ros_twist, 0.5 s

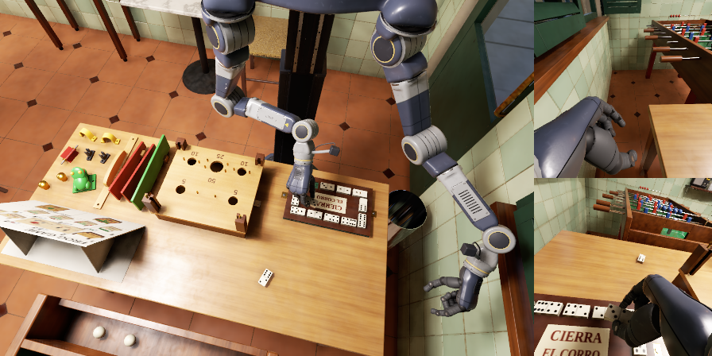R 334 61 859, 17 38 -91, 91 -41 0, 9, tips 15 31 124, 15 65 125, 7 45 63, -10 42 56, -22 41 51. L 621 401 892, 10 -55 -83, -99 -17 0, 26, tips 15 -18 124, 15 -76 126, 6 -43 74, -10 -41 66, -21 -39 60. Base. Camera 776 -63 1789, -48 -3 -88, -9 100 2

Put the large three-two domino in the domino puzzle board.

right_twist: {linear: {x: -0.169, y: 0.014, z: -0.047}, angular: {x: -0.04, y: 0.02, z: 0.54}}
right_gripper: {position: 0.000}
right_thumb: {thumb_x: 0.000, thumb_y: 0.000, thumb_z: 0.000}
right_index: {index_x: 0.000, index_y: 0.000, index_z: 0.000}
right_middle: {middle_x: 0.000, middle_y: 0.000, middle_z: 0.000}
right_ring: {ring_x: 0.001, ring_y: 0.003, ring_z: -0.002}
right_little: {little_x: 0.000, little_y: 0.000, little_z: 0.000}
left_twist: {linear: {x: 0.000, y: 0.000, z: 0.000}, angular: {x: 0.00, y: 0.00, z: 0.00}}
left_gripper: {position: 0.026}
left_thumb: {thumb_x: 0.000, thumb_y: 0.000, thumb_z: 0.000}
left_index: {index_x: 0.000, index_y: 0.000, index_z: 0.000}
left_middle: {middle_x: 0.000, middle_y: 0.000, middle_z: 0.000}
left_ring: {ring_x: 0.000, ring_y: 0.000, ring_z: 0.000}
left_little: {little_x: 0.000, little_y: 0.000, little_z: 0.000}
cmd_vel: {linear: {x: 0.000, y: 0.000}, angular: {z: 0.000}}
